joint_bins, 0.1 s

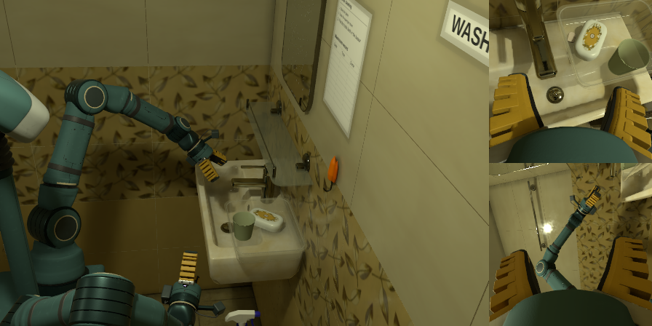R joints 30 30 23 138 90 71 -82, 425 -41 181, 25 94 21, 6 20 -98, 75. L joints 41 15 7 104 46 33 82, 553 440 153, 69 -28 -67, -38 -93 0, 75. Torso joints 14. Camera 352 -1001 1092, 17 83 -53, 99 -16 5

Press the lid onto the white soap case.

done
